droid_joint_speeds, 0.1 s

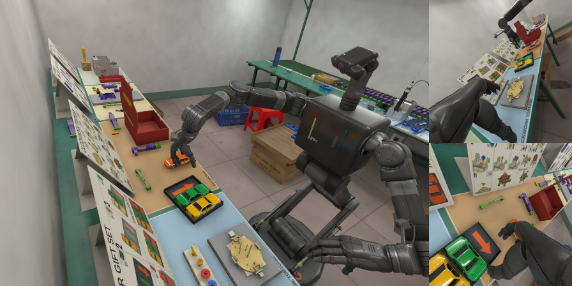R joints 104 21 -103 51 87 -92 90, 632 -212 138, -23 30 -93, 41 -83 -37, 70, tips 15 4 124, 23 89 126, 6 89 125, -10 40 66, -21 39 60. L joints 23 46 16 106 90 -84 -35, 460 334 161, 23 -29 -93, -60 71 -37, 96, tips 15 12 123, 21 -106 124, 4 -106 125, -13 -107 122, -28 -104 102. Torso joints 245. Base. Camera 963 428 720, -49 -68 -54, -85 51 12

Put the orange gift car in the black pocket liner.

[0.02, 0.56, 0.24, 0.13, 0.05, 0.21, -1.54, 0.27, 0.000, 0.000, 0.000, 0.000, 0.000, 0.000, 0.000, 0.000, 0.000, 0.000, 0.000, 0.000, 0.000, 0.000, 0.000, -0.01, 0.00, 0.01, -0.01, 0.01, 0.00, -0.01, 0.00, 0.000, 0.000, 0.000, 0.000, 0.000, 0.000, 0.000, 0.000, 0.000, 0.000, 0.000, 0.000, 0.000, 0.000, 0.000, 0.000, 0.000, 0.000, 0.00]
